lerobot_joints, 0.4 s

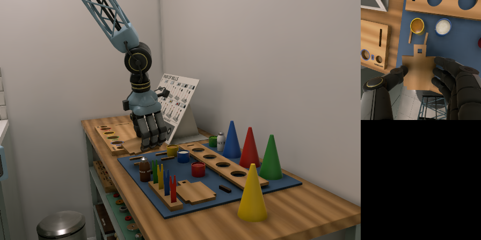R joints 10 25 -4 123 32 28 63, 629 -74 109, 19 18 -97, -22 -95 -22, 61, tips 0 -44 176, 30 40 178, 0 40 178, -30 41 178. Torso joints 525. Base. Camera -74 -921 411, 70 68 -22, 69 -72 -4
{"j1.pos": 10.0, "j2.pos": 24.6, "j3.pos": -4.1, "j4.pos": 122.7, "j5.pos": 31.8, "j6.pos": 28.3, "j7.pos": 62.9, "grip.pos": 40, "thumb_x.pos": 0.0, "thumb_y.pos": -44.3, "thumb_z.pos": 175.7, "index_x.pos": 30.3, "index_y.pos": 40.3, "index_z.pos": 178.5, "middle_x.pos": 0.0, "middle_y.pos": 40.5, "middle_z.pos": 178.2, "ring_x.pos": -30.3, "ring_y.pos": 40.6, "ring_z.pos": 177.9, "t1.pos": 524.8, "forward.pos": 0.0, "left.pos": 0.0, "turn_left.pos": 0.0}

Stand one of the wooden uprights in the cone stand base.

{"j1.pos": 23.8, "j2.pos": 21.4, "j3.pos": 11.4, "j4.pos": 127.1, "j5.pos": 50.9, "j6.pos": 25.9, "j7.pos": 31.6, "grip.pos": 31, "thumb_x.pos": 0.0, "thumb_y.pos": -20.1, "thumb_z.pos": 170.6, "index_x.pos": 30.3, "index_y.pos": 26.8, "index_z.pos": 176.1, "middle_x.pos": 0.0, "middle_y.pos": 27.9, "middle_z.pos": 175.9, "ring_x.pos": -30.3, "ring_y.pos": 28.4, "ring_z.pos": 175.7, "t1.pos": 524.5, "forward.pos": -0.1, "left.pos": 0.0, "turn_left.pos": 0.0}
